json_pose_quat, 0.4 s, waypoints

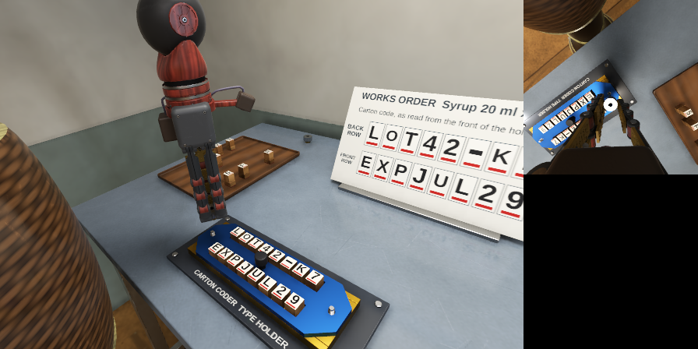R 322 -213 96, 0 0 -100, 83 55 0, 26. Base. Camera -24 -451 370, 81 33 -49, 32 -94 -9
{"arm": {"position": [0.322, -0.213, 0.096], "rotation": [0.001, -0.474, -0.880, 0.001], "gripper": 0.026}, "base": [0.000, 0.000, 0.000]}

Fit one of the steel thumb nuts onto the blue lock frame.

{"arm": {"position": [0.313, -0.208, 0.080], "rotation": [0.004, -0.433, -0.901, -0.002], "gripper": 0.000}}
